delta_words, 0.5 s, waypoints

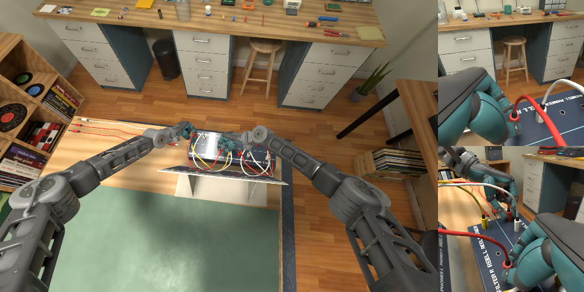R 11 764 332, -44 83 -35, -65 -2 76, 1, tips 14 36 124, 16 58 126, 7 45 62, -10 43 56. L -119 767 411, 53 85 -4, -14 4 -99, 0, tips 16 -36 124, 16 -58 126, 7 -45 63, -10 -43 56. Base. Head 0 65. Camera 837, 0 91 42, 100 0 0

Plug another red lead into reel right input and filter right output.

R right 1 down 2 tipnear 1 close 1t501500499i500499498m500499507r500498507 L right 1 down 2 tipaway 0 close 1t500502500i500498500r500500500 B500500500 E501500
